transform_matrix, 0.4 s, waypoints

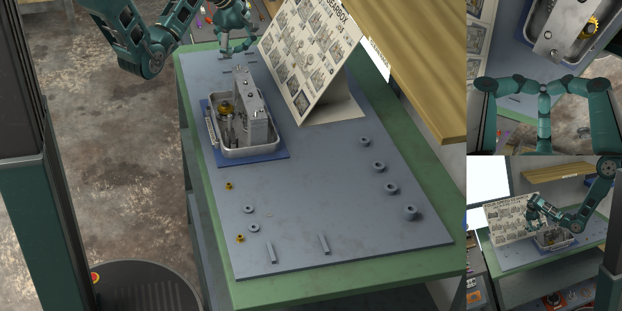R 414 264 1016, 0 1 -100, -100 1 0, 10, tips 0 -15 136, 11 6 136, -11 6 136. Base. Camera 151 -1169 1941, 14 73 -66, 98 -19 -1
matrix: -0.010 -1.000 -0.001 0.414 -1.000 0.010 0.005 0.264 -0.005 0.001 -1.000 1.016; gripper: 0.010; thumb: 0.000 -0.015 0.136; index: 0.011 0.006 0.136; middle: -0.011 0.006 0.136
base: 0.000 0.000 0.000

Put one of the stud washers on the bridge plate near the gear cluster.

matrix: -0.087 -0.996 -0.002 0.424 -0.996 0.087 -0.001 0.223 0.002 0.002 -1.000 1.012; gripper: 0.000; thumb: 0.000 -0.010 0.133; index: 0.004 0.002 0.131; middle: -0.004 0.002 0.131
